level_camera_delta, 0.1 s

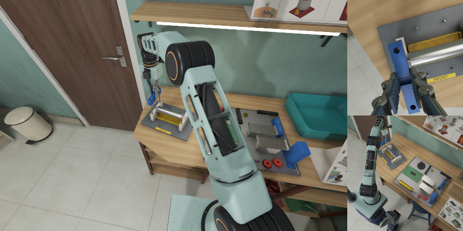R -109 548 618, 0 100 0, 91 0 -41, 20. Base. Camera 737, 0 77 64, 100 0 0

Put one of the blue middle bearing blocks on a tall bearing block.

R500503499500500500490 B500500500
